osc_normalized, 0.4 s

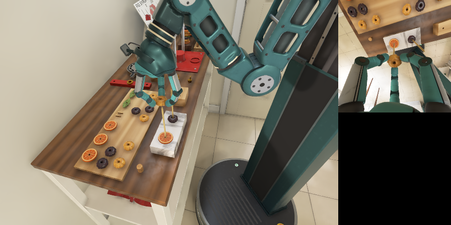R 387 -87 1039, 0 0 -100, -99 -14 0, 30, tips 0 -24 152, 20 12 152, -20 12 152. Base. Camera 478 296 1356, -20 -70 -69, -94 34 -7

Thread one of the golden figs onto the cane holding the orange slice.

[0.002, 0.021, -0.085, 0.000, 0.000, 0.000, 0.78, 0.000, 0.000, 0.000, 0.000, 0.000, 0.000, 0.000, 0.000, 0.000, 0.000, 0.000, 0.000]
